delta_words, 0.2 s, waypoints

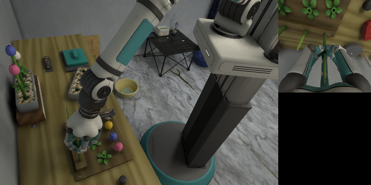R -130 584 331, -24 95 -20, -24 -25 -94, 7, tips 0 -12 146, 11 -4 147, 7 9 147, -7 9 147, -11 -4 147. Camera 718, 9 69 72, 99 -12 0

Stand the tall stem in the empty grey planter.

R up 17 away 1 tipaway 1 close 7t500509495i487504492m492490492r509489491l513505492
